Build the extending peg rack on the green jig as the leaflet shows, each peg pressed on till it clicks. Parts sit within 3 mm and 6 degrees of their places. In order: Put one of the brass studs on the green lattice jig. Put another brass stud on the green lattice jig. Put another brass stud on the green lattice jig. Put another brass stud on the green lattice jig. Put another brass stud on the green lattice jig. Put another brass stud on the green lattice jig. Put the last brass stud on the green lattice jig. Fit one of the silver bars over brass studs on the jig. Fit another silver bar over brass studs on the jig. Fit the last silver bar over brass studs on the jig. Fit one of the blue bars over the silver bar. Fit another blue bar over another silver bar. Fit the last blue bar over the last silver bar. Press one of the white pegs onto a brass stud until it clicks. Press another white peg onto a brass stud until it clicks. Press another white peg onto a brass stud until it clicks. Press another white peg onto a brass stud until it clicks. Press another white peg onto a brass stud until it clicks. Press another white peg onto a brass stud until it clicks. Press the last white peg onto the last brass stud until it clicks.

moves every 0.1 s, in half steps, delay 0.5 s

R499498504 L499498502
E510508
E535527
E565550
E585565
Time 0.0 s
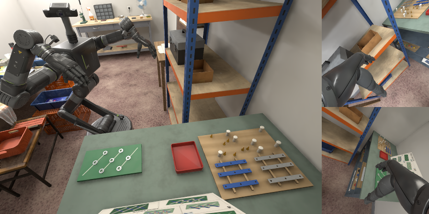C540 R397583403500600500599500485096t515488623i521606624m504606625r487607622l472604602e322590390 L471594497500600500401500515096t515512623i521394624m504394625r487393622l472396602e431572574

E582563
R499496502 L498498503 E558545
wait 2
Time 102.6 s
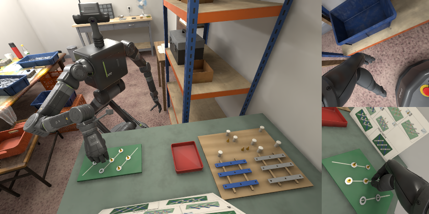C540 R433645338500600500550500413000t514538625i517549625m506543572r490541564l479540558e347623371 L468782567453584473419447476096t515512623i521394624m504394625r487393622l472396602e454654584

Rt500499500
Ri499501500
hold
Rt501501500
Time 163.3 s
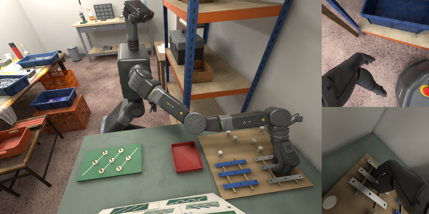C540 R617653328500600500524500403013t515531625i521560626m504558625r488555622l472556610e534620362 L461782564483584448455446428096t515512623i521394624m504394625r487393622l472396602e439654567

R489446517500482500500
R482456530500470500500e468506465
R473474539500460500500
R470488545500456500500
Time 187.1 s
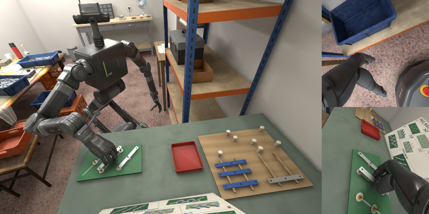C540 R436648342500600500592500461012t515533624i521561626m504559625r488556622l472556610e344625374 L469782567453584472419447476096t515512623i521394624m504394625r487393622l472396602e454654584

hold
hold
R500504500
R500508500
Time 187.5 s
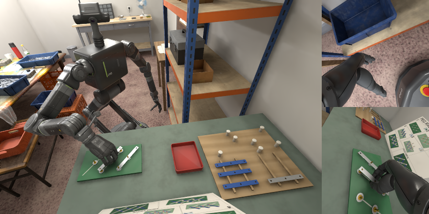C540 R436649342500600500592500461012t515533624i521561626m504559625r488556622l472556610e344625374 L469782567453584472419447476096t515512623i521394624m504394625r487393622l472396602e454654584

R503510499
R503508499
hold
hold
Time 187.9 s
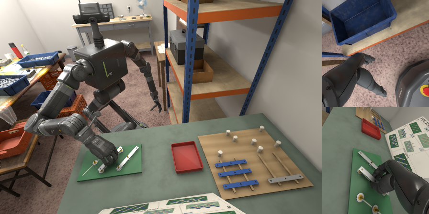C540 R436650342500600500592500461012t515533624i521561626m504559625r488556622l472556610e344626374 L469782567453584472419447476096t515512623i521394624m504394625r487393622l472396602e454654584

R502500501
hold
hold
Rt499503499i500497499m500499499r500499500
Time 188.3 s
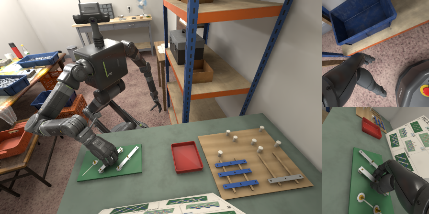C540 R436652342500600500592500461012t515533624i521561626m504559625r488556622l472556610e344626375 L469782567453584472419447476096t515512623i521394624m504394625r487393622l472396602e454654584

Rt501500500i500499500m500499500r500499500
Rt500499500i500501500m500501500r500501500l500501500
Rt500499500i500502500m500502500r500502500l500502500
Rt500498500i500503500m500503500r500503500l500503500
Rt500497500i500503500m500504500r500504500l500504500
Rt500496500i500504500m500506500r500509500l500509500
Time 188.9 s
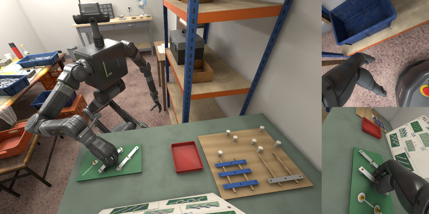C540 R436652342500600500592500461013t515533624i521561626m504559625r488556622l472556610e344626375 L469782567453584472419447476096t515512623i521394624m504394625r487393622l472396602e454654584

Rr500508500l500510500
Rr500506500
hold
R503488499
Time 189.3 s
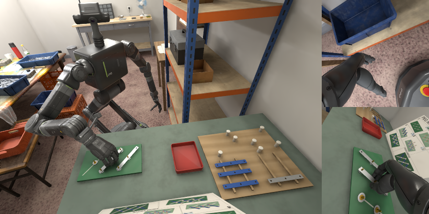C540 R436652342500600500592500461017t515531625i521563626m504561625r488558622l472558610e344626375 L469782567453584472419447476096t515512623i521394624m504394625r487393622l472396602e454654584

R503468499
R501450498
R500444500
R502454501
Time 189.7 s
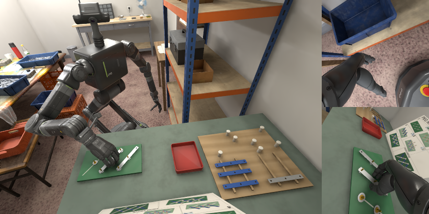C540 R436652342500600500592500461025t515527625i521567626m504566625r488566622l472567610e344626375 L469782567453584472419447476096t515512623i521394624m504394625r487393622l472396602e454654584

R502474501
hold
hold
hold
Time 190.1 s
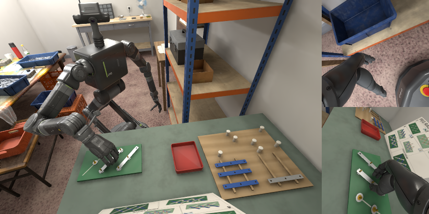C540 R436647341500600500592500461025t515527625i521567626m504567625r488567622l472569610e344624373 L469782567453584472419447476096t515512623i521394624m504394625r487393622l472396602e454654584

hold
R495498479500514500500
R491498456500530500500
R486498441500542500500
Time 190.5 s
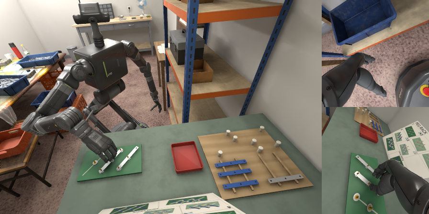C540 R436641342500600500592500461025t515527625i521567626m504567625r488567622l472569610e345621372 L469782567453584472419447476096t515512623i521394624m504394625r487393622l472396602e454654584

R485500439500544500500
R486500441499542502500
R487500446499538502500
R493498463500526500500
R498498484500512500500
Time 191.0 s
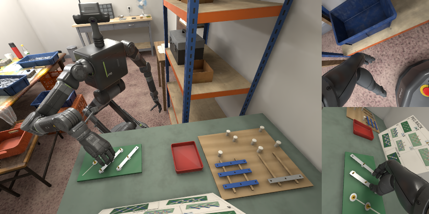C540 R435641337500600500587500450025t515527625i521567626m504567625r488567622l472569610e345621372 L469782567453584472419447476096t515512623i521394624m504394625r487393622l472396602e454654584

hold
R502500501
hold
hold
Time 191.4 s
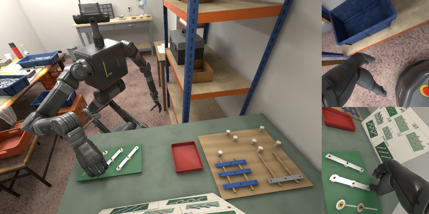C540 R432641326500600500571500429025t515527625i521567626m504567625r488567622l472569610e347620370 L469782567453584472419447476096t515512623i521394624m504394625r487393622l472396602e454654584

hold
R503500499
hold
hold
hold
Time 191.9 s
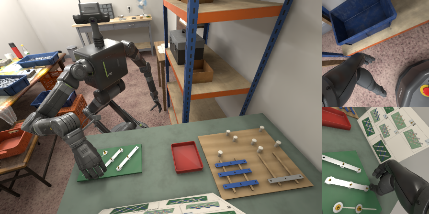C540 R432641325500600500569500427025t515527625i521567626m504567625r488567622l472569610e347620370 L469782567453584472419447476096t515512623i521394624m504394625r487393622l472396602e454654584

hold
B504499506
B511496517
B519494530
B527492542
R506502496 B535490553
B541489563
B545488570
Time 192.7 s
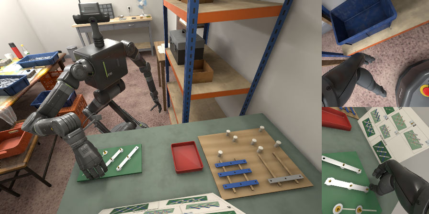C540 R434641325500600500570500428025t515527625i521567626m504567625r488567622l472569610e348620370 L468782567453584472419447475096t515512623i521394624m504394625r487393622l472396602e454654584

B548487575
B551487579
B553487581
B552487580
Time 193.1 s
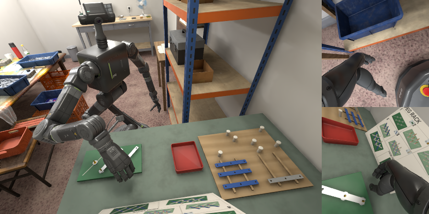C540 R465641322500600500578500438025t515527625i521567626m504567625r488567622l472569610e371620357 L467782567457584466423447464096t515512623i521394624m504394625r487393622l472396602e451654582

B549487577
B546488573
B542489566
B537490558
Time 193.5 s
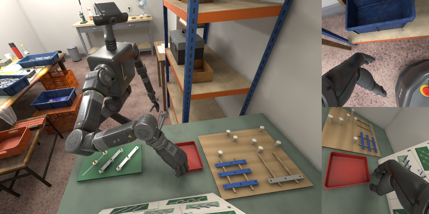C540 R510641325500600500589500454025t515527625i521567626m504567625r488567622l472569610e415620341 L465782566465584459432447450096t515512623i521394624m504394625r487393622l472396602e445654578

B530491547
B523493535
B515495523
B507498510
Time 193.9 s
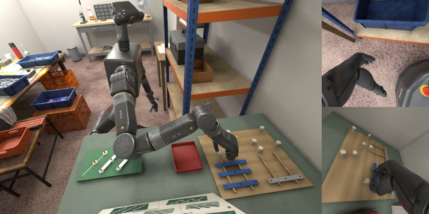C540 R566641343500600500597500477025t515527625i521567626m504567625r488567622l472569610e464620335 L463782565476584451446447435096t515512623i521394624m504394625r487393622l472396602e441654572

hold
hold
hold
hold
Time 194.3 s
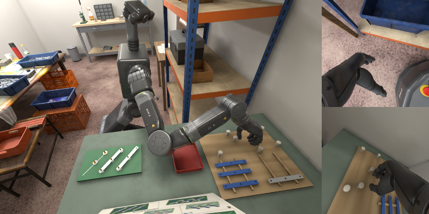C540 R592642357499600500599501490025t515527625i521567626m504567625r488567622l472569610e496620336 L462782565482584449455446429096t515512623i521394624m504394625r487393622l472396602e439654568

hold
R513500482500514500500
R522498464500530500500
R529498451500542500500
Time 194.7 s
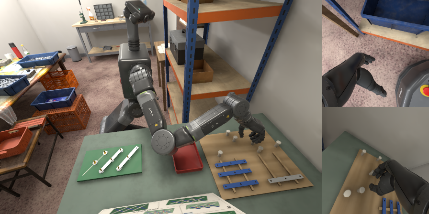C540 R594641358500600500600500491025t515527625i521567626m504567625r488567622l472569610e500620337 L462782565483584448455447428096t515512623i521394624m504394625r487393622l472396602e439654568

R530500450500544500500
R532500449500542500500
R532498449498542501500
R530498450498542501500
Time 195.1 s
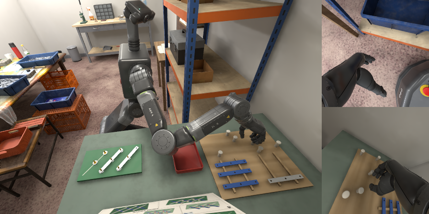C540 R595641356500600500599500486025t515527625i521567626m504567625r488567622l472569610e501620337 L462782565483584448455447428096t515512623i521394624m504394625r487393622l472396602e439654568

R530498450498542501500
R530500450500542500500
R530500450499542498500
R529500448497544499500
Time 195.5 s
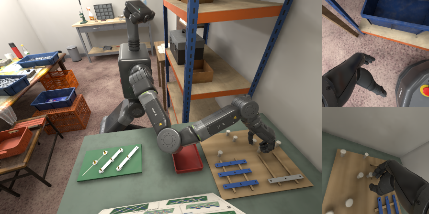C540 R600641348500600501592500462025t515527625i521567626m504567625r488567622l472569610e506621339 L462782565483584448455447428096t515512623i521394624m504394625r487393622l472396602e439654568

R529498448497542499500
R530498450498542501500
R530498450500542500500
R530498450500542500500
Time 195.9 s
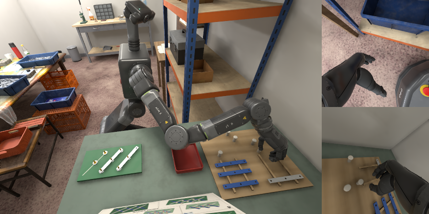C540 R606641337499600501576501435025t515527625i521567626m504567625r488567622l472569610e513621344 L462782565483584448455447428096t515512623i521394624m504394625r487393622l472396602e439654568

R530498450497542499500
R530498453497540499500
R525498457497536499500
R516498474500522500500
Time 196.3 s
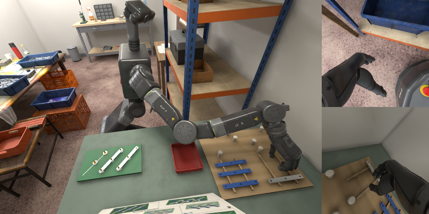C540 R612641327499600501555501417025t515527625i521567626m504567625r488567622l472569610e522619349 L462782565483584448455447428096t515512623i521394624m504394625r487393622l472396602e439654568

hold
R502498499497502499500
hold
hold
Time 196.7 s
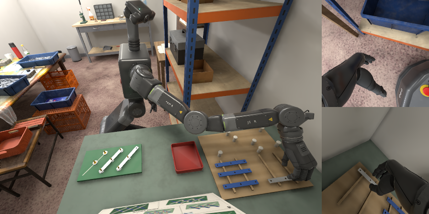C540 R617641317500600501531501405025t515527625i521567626m504567625r488567622l472569610e533613357 L462782565483584448455447428096t515512623i521394624m504394625r487393622l472396602e439654568

hold
hold
R498498501
hold
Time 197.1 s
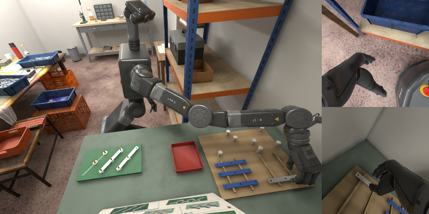C540 R619641315500600500524500403025t515527625i521567626m504567625r488567622l472569610e538608361 L462782565483584448455447428096t515512623i521394624m504394625r487393622l472396602e439654568

R498496501
R498496501
hold
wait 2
R496522500
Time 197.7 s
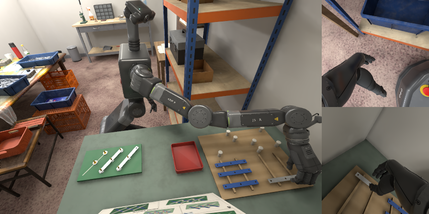C540 R619641315500600500524500403025t515527625i521567626m504567625r488567622l472569610e538608361 L462782565483584448455447428096t515512623i521394624m504394625r487393622l472396602e439654568

R493542499
R493556499
R498548501
R499538503
R499526503
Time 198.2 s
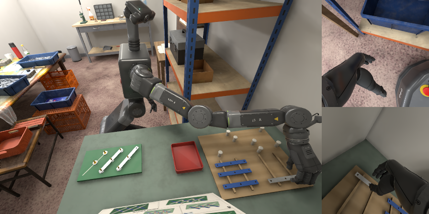C540 R619641315500600500524500403025t515527625i521567626m504567625r488567622l472569610e538609361 L462782565483584448455447428096t515512623i521394624m504394625r487393622l472396602e439654568

R498514501
R500504500
hold
hold
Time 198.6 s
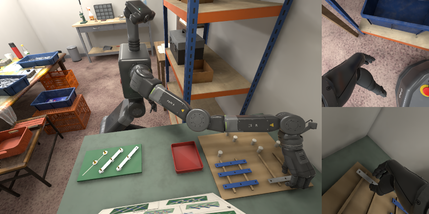C540 R618650315500600500524500403025t515527625i521567626m504567625r488567622l472569610e536613360 L462782565483584448455447428096t515512623i521394624m504394625r487393622l472396602e439654568

Rt500504500i500496500m500497500r500497500l500496500
Rt500507500i500494500m500495500r500494500l500494500
Ri500493500m500495500
Rt500505500i500492499m500495500r500494500l500494500
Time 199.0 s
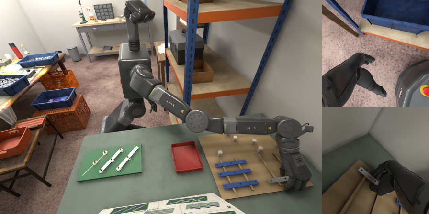C540 R617653315500600500524500403025t515527625i521567626m504567625r488567622l472569610e536615361 L462782565483584448455447428096t515512623i521394624m504394625r487393622l472396602e439654568

Rt500505500i500492499m500495500r500494500l500494500
Rt500500499i500498499m500495500r500494500l500494500
Rt500503499i500497499m500499500r500495500l501495499
Rt500508498i500495498m500500499r500498499
Rt500510498
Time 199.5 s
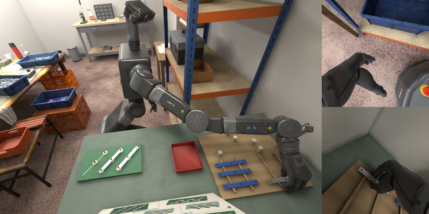C540 R617653315500600500524500403015t515532625i521563626m504562625r488562622l472563610e536615361 L462782565483584448455447428096t515512623i521394624m504394625r487393622l472396602e439654568

R501496502t500509498m500499499
R501490502
R501480502i500494499r500499500
R499470503
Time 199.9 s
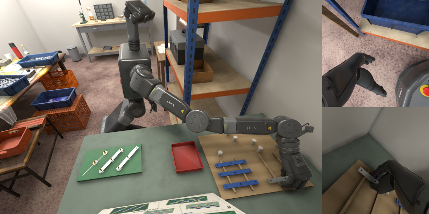C540 R617653315500600500524500403013t515532625i521560626m504559626r487556622l472556609e536615361 L462782565483584448455447428096t515512623i521394624m504394625r487393622l472396602e439654568

R497456506500496500500
R493446513500490500500
R486450525502476499500
R480464540500466500500
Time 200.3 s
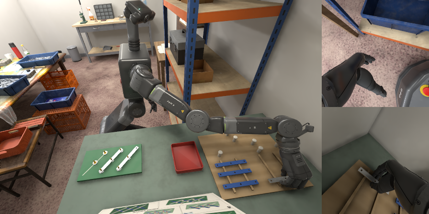C540 R618653315500600500524500403012t515533625i521561626m504560625r487557622l473555609e536614361 L462782565483584448455447428096t515512623i521394624m504394625r487393622l472396602e439654568

R473480552500458500500e442528454
R472492558501456502500
R470498559501454502500
R470500559501454502500
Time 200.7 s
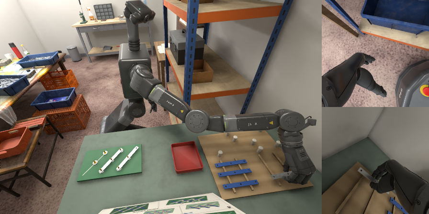C540 R617645316500600500528500404012t515533625i522560626m504560625r487557622l473555609e535613359 L462782565483584448455446428096t515512623i521394624m504394625r487393622l472396602e439654568

R470498559502456499500
R470498559503456501500
R472500558503456501500
R472500558501456502500
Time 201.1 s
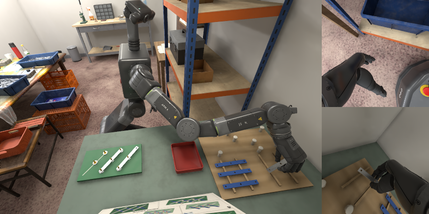C540 R612641326500600500553500415012t515533625i522560626m504560625r487557622l473555609e526618352 L462782565483584448455447428096t515512623i521394624m504394625r487393622l472396602e439654568

R473500560500456500500
R472498558500456500500
R472498558502456499500
R472498558503456501500i499494498m500499500r501497499
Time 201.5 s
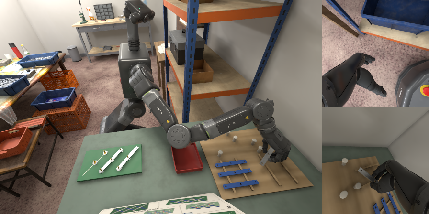C540 R606641337500600500575500434012t515533625i522560626m504560625r487557622l473555609e516621345 L462782565483584448455447428096t515512623i521394624m504394625r487393622l472396602e439654568

R472498558501456502500
R473498557501456502500
R473500557500458500500
R474500559500458500500
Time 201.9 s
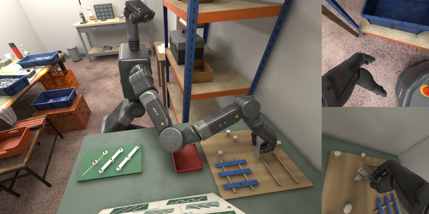C540 R601641347500600499591500458012t515533625i522560626m504560625r487557622l473555609e508621341 L462782565483584448455447428096t515512623i521394624m504394625r487393622l472396602e439654568

R473500560500456500500
R472498558501456502500
R471500556501458502500
R475498551503462501500
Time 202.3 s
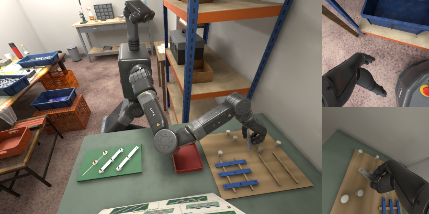C540 R596641357500600500598500482012t515533625i521560626m504560625r488557622l473555609e502621338 L462782565483584448455447428096t515512623i521394624m504394625r487393622l472396602e439654568

R485498535502474499500
R495498516
hold
R503500501501500502500
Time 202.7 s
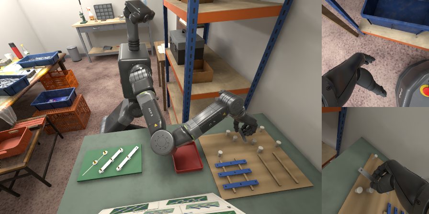C540 R590641369500600499599500514012t515533625i521560626m504560625r488557622l473555609e499621337 L462782565483584448455447428096t515512623i521394624m504394625r487393622l472396602e439654568

hold
hold
hold
hold
